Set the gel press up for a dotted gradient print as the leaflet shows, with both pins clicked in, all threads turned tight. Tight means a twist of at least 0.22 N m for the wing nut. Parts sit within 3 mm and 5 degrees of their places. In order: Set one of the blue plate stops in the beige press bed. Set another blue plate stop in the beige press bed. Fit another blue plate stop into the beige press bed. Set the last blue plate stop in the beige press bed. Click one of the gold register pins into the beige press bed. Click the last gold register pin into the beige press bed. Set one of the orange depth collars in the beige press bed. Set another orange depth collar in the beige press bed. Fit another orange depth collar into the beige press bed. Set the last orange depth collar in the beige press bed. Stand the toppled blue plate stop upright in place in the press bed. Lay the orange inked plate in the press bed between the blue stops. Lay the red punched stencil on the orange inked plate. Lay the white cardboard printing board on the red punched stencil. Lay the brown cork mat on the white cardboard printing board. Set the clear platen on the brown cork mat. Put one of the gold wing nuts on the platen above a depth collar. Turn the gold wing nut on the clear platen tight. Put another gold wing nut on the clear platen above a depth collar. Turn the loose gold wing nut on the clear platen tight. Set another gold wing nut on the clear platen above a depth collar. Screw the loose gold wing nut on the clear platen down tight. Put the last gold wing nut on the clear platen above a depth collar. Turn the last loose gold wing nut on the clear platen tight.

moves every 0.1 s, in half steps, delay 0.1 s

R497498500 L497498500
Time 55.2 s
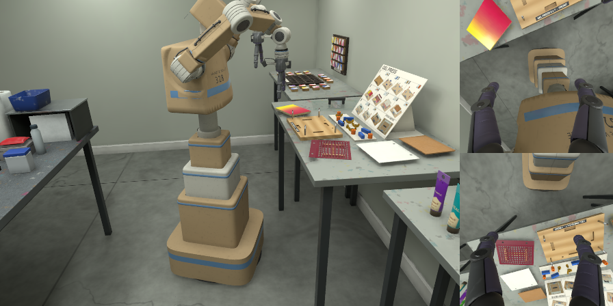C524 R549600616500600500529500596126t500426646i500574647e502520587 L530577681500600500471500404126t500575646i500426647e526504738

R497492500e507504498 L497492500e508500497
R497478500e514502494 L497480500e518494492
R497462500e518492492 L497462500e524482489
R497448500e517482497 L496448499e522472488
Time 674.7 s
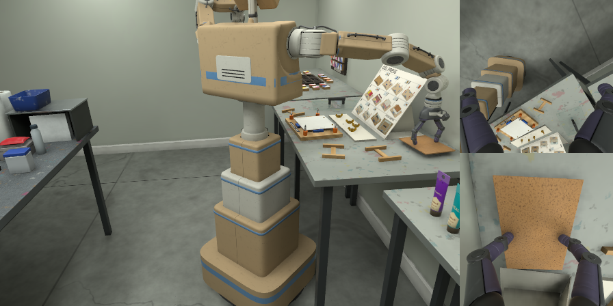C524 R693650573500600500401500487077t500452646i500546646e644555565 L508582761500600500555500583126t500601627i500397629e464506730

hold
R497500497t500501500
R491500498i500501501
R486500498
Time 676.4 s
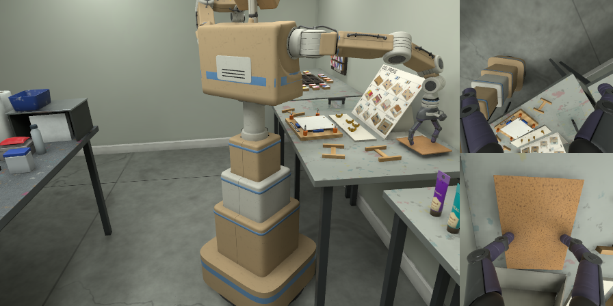C524 R690650572499600500401499487080t500453646i500549647e643554560 L508582761500600500555500583126t500601627i500397629e464506730

R489464498500500497500t500470498i500527497
R484464499t500473496i500527495
R486474498t500482496i500518496
Rt500490497
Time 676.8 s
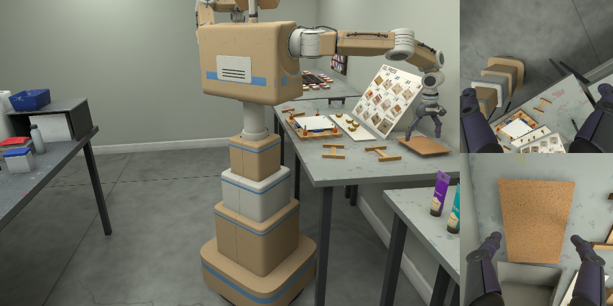C524 R689645572501600500401501487126t500427646i500573645e642550555 L508582761500600500555500583126t500601627i500397629e464506730

Rt500495498
hold
Rt500501500
hold
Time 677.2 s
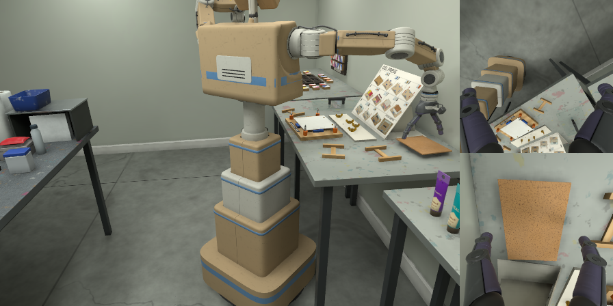C524 R688644572500600500401500487126t500418642i500581643e642549554 L508582761500600500555500583126t500601627i500397629e464506730

hold
Rt500501500
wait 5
R503518500501502499500
R508540500
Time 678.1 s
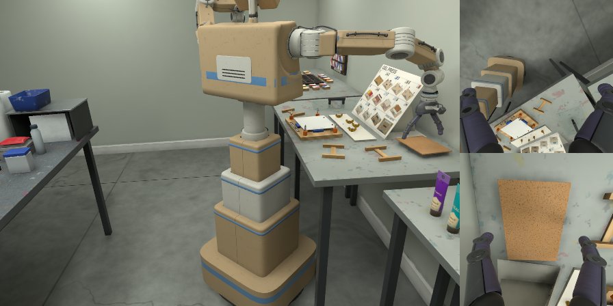C524 R688644572500600500401500487126t500419642i500581643e642549554 L508582761500600500555500583126t500601627i500397629e464506730

R507548498
R501540499500500500500
R497520497
R496504499
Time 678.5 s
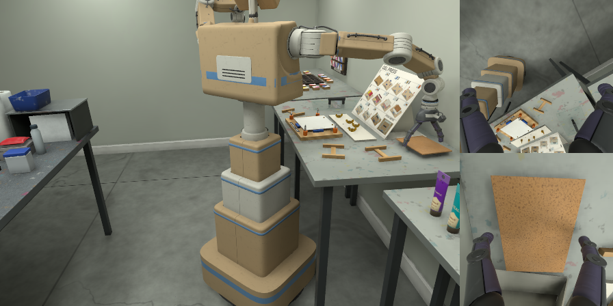C524 R690653572500600500401500487126t500419642i500581643e643555559 L508582761500600500555500583126t500601627i500397629e464506730

hold
hold
Rt500506503i500492503
Rt500512504i500486504
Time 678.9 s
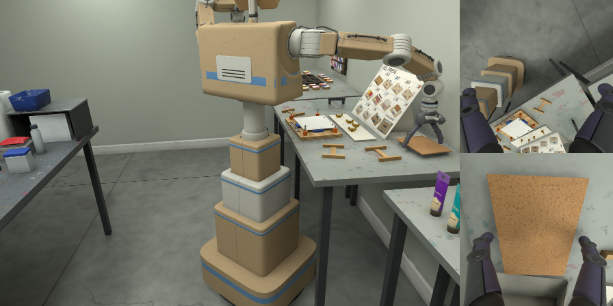C524 R690654572500600500401500487126t500419642i500581643e643555559 L508582761500600500555500583126t500601627i500397629e464506730

Ri500487503
Rt500508501
Rt500502501i500485504
Rt500524505i500452503
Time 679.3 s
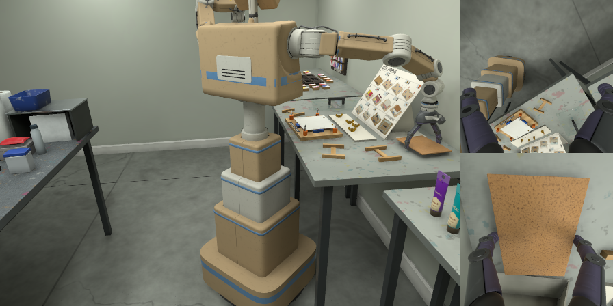C524 R690654572500600500401500487124t500429646i500570646e643555559 L508582761500600500555500583126t500601627i500397629e464506730

Rt500545504i500424491
Rt500546505i500432493
Rt500545505i500438491
Rt500541506i500444494
Rt500538506i500448496
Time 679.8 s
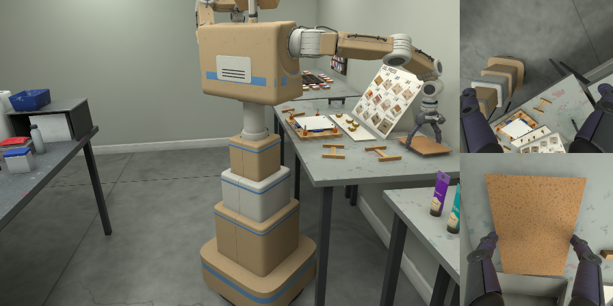C524 R690654572501600500401501487120t500427646i500564648e643555559 L508582761500600500555500583126t500601627i500397629e464506730

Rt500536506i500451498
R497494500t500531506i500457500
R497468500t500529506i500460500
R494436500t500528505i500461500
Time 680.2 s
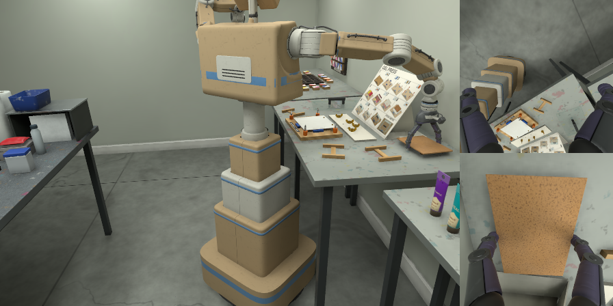C524 R690653572501600500401501487121t500427646i500565647e643555559 L508582761500600500555500583126t500601627i500397629e464506730

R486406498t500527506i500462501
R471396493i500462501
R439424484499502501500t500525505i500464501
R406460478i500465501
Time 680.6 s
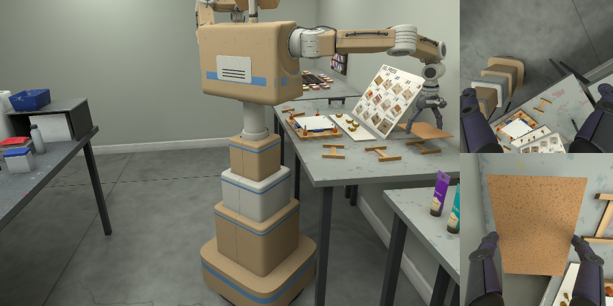C524 R686635571501600501401501488103t500436649i500555649e641546551 L508582761500600500555500583126t500601627i500397629e464506730

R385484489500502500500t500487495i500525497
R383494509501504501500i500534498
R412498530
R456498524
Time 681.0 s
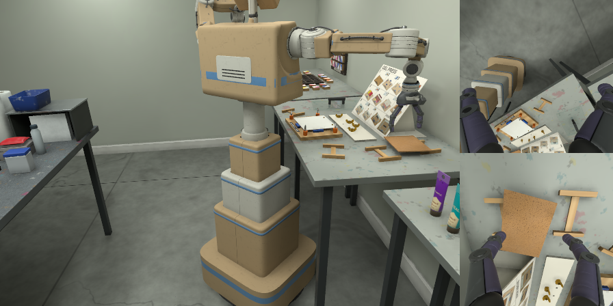C524 R665632571502600500401502490108t500435648i500560648e633546532 L508582761500600500555500583126t500601627i500397629e464506730

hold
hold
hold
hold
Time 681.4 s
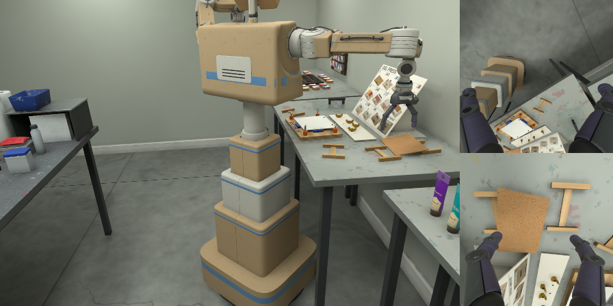C524 R662633573500600500401501490118t500432646i500567647e633546532 L508582761500600500555500583126t500601627i500397629e464506730

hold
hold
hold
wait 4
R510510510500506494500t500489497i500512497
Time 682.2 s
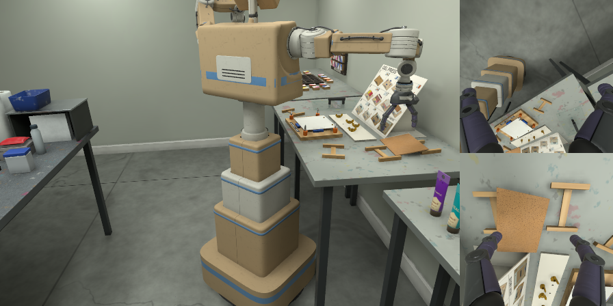C524 R662633573500600500401500490118t500432646i500567647e633546532 L508582761500600500555500583126t500601627i500397629e464506730

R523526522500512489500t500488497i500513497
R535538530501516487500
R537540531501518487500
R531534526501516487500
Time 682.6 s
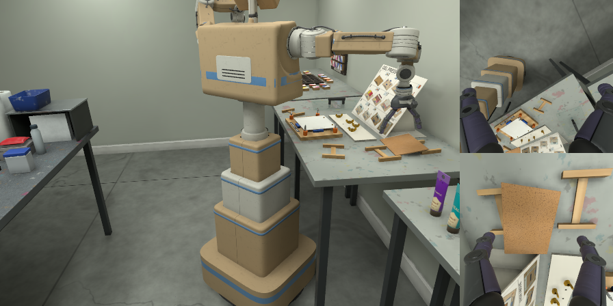C524 R668639578507600500400507499126t500421643i500579644e635547536 L508582761500600500555500583126t500601627i500397629e464506730

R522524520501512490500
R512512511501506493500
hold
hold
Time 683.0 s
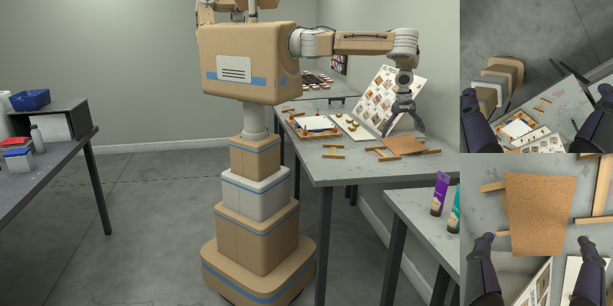C524 R672644581513599499401513506126t500420643i500580644e638548542 L508582761500600500555500583126t500601627i500397629e464506730

hold
hold
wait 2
R497514500
R497532500499500501500
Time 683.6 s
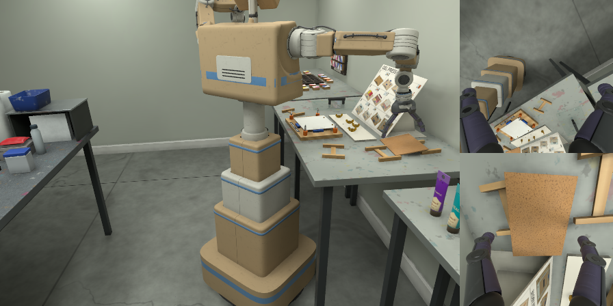C524 R672644581513599500401513506126t500420643i500580644e638548542 L508582761500600500555500583126t500601627i500397629e464506730

R497538500
R497530500
R497516500
hold
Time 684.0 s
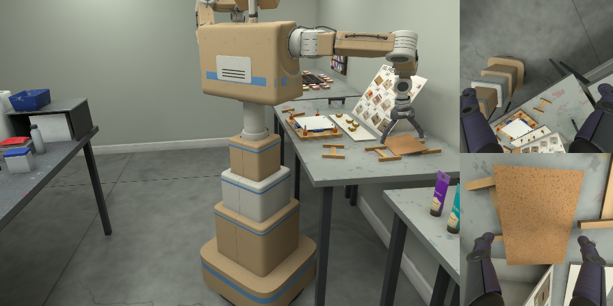C524 R672651582512599499401512506126t500420643i500580644e639551545 L508582761500600500555500583126t500601627i500397629e464506730

hold
hold
R497498500
R497504500
R499508499
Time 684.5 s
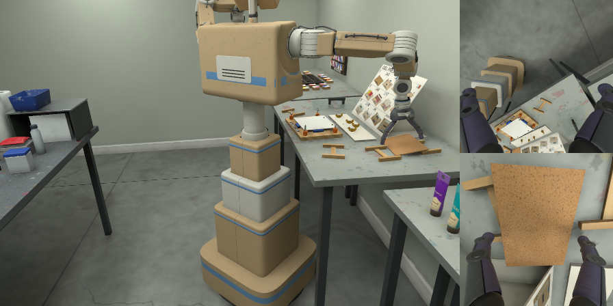C524 R672652582512599499401512506126t500420643i500580644e639551545 L508582761500600500555500583126t500601627i500397629e464506730

R499508499
R497504500
hold
hold
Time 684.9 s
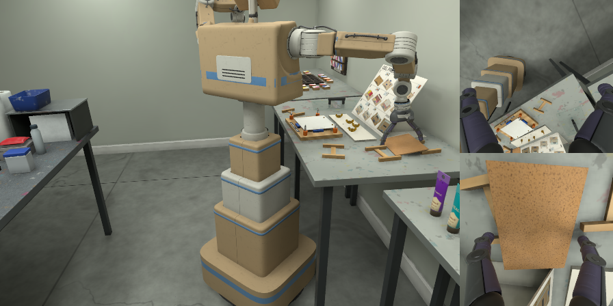C524 R672654582512599499401512506126t500420643i500580644e639552546 L508582761500600500555500583126t500601627i500397629e464506730

hold
Rt500508503i500488503
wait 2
Rt500506501
Rt500498500i500495502
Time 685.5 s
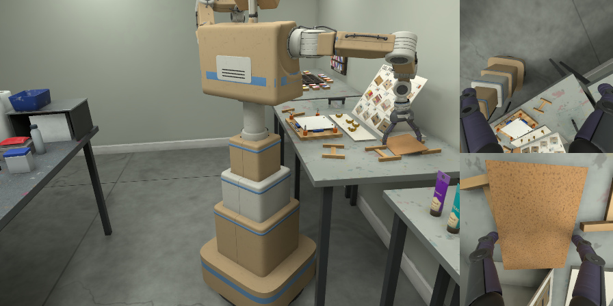C524 R672654582512599499401512506125t500427646i500569646e639552546 L508582761500600500555500583126t500601627i500397629e464506730

Rt500501501i500489503
Rt500503502i500485503
Rt500506502i500489502
Rt500510503i500489501
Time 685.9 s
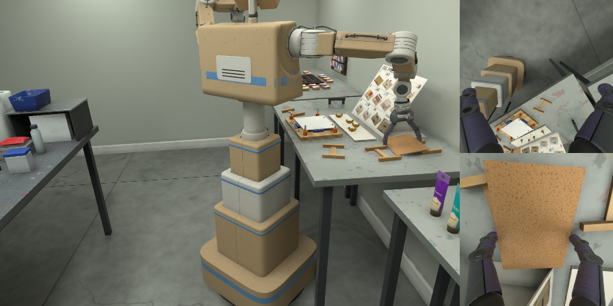C524 R672654582512599499401512506122t500426646i500565648e639552546 L508582761500600500555500583126t500601627i500397629e464506730

hold
Rt500510503i500489501
Rt500505502i500491502
Rt500506501i500489501
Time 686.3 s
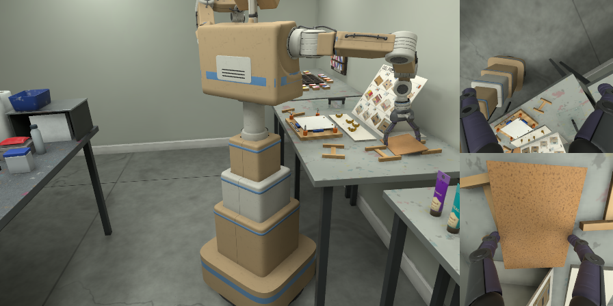C524 R672653582511599499401512506114t500431648i500562647e639552546 L508582761500600500555500583126t500601627i500397629e464506730

R499498499500500500500t500506501i500489502
Ri500489501
Rt500507501i500488501
hold
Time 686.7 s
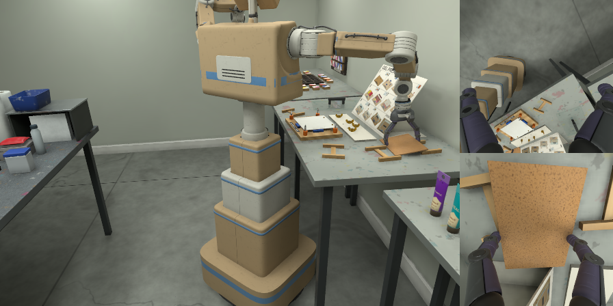C524 R672653582511599499401511506113t500432647i500561647e639552546 L508582761500600500555500583126t500601627i500397629e464506730

R499496499500500500500
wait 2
R497498500
hold
Rt500504501i500494501
Rt500501500i500501500
Rt500498500i500502500
